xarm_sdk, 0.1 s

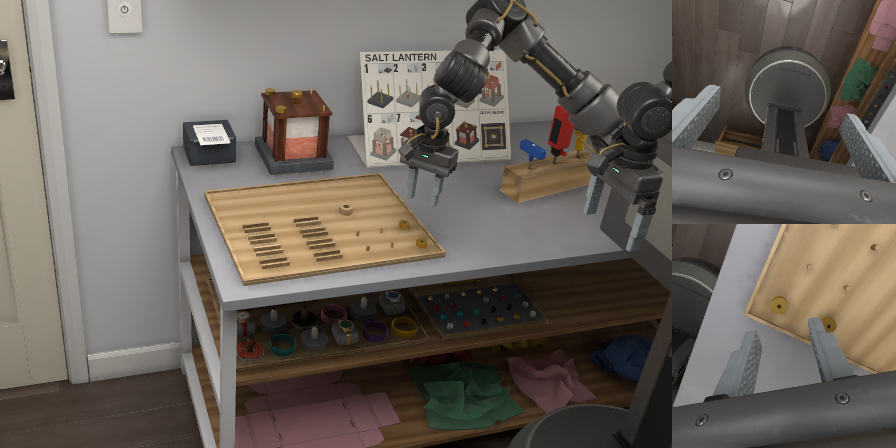R 499 -314 139, 0 0 -100, 66 -75 0, 44. L 368 112 308, 0 0 -100, 0 -100 0, 110. Base. Camera 1240 1040 982, -32 -79 -52, -94 33 8
right.set_servo_cartesian([499.3, -313.8, 139.0, -179.9, -0.2, 41.1])
right.set_gripper_position(340)
left.set_servo_cartesian([367.9, 112.2, 308.0, 179.9, -0.2, 0.0])
left.set_gripper_position(850)
base.move(0.0, 0.0, 0.0)

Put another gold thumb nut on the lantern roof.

right.set_servo_cartesian([501.1, -313.8, 137.8, -179.8, -0.1, 41.1])
left.set_servo_cartesian([369.9, 112.0, 307.3, 179.9, 0.0, 0.1])
base.move(-12.2, 0.0, 0.0)
